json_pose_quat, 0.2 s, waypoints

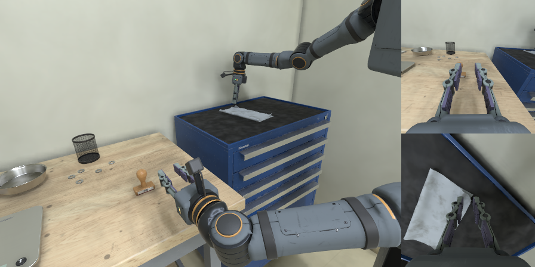R 538 -603 112, 13 -2 -99, -11 -99 0, 21. L 628 214 129, 71 -70 0, -70 -71 9, 30. Camera 447 629 416, 22 -90 -38, -97 -22 -5
{"right": {"position": [0.538, -0.603, 0.112], "rotation": [0.006, 0.996, -0.056, 0.063], "gripper": 0.021}, "left": {"position": [0.628, 0.214, 0.129], "rotation": [0.298, 0.665, -0.240, 0.641], "gripper": 0.030}}

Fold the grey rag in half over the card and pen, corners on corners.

{"right": {"position": [0.538, -0.595, 0.111], "rotation": [0.003, 0.997, -0.029, 0.072]}}
